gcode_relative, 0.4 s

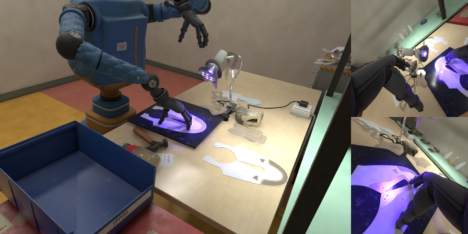R 586 -187 30, -3 8 -100, 83 56 2, 96, tips 17 -13 122, 29 106 123, 6 107 124, -18 107 121. L 497 43 325, 0 0 -100, -100 0 0, 96, tips 17 13 122, 29 -106 123, 6 -107 125, -18 -107 121. Camera 1070 -991 562, -45 76 -47, 83 55 9

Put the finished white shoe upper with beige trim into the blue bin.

T1 G91 G1 X0.0 Y0.1 Z0.0 A0.0 B0.0 C0.0 S56.8
T1 M100 (thumb) 4.4 33.5 3.7
T1 M100 (index) -2.1 -18.4 3.8
T1 M100 (middle) 0.0 -16.9 0.2
T1 M100 (ring) 2.3 -20.8 2.3
T2 G91 G1 X0.4 Y0.2 Z-0.2
